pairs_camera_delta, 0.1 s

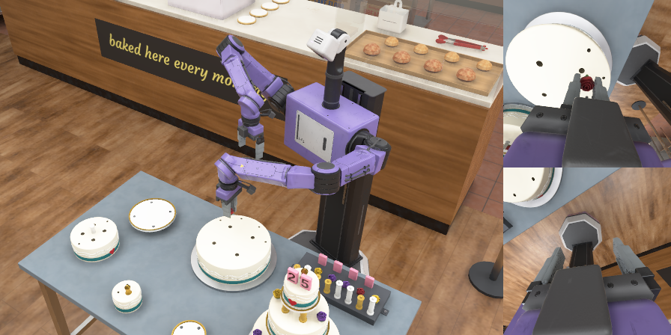R -4 -71 2025, -1 79 62, -63 -48 61, 94. L -79 159 1929, 0 78 62, 55 -52 65, 26. Base. Camera 2202, 1 -79 -62

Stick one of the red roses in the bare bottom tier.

R: position x=+0 y=+0 z=+0 rotation rx=+0.0 ry=+0.0 rz=+0.0 | L: position x=-34 y=-9 z=+16 rotation rx=-0.1 ry=-0.5 rz=+0.6 grip=-26 | base forward=+0 left=+0 turn_left=+0.0
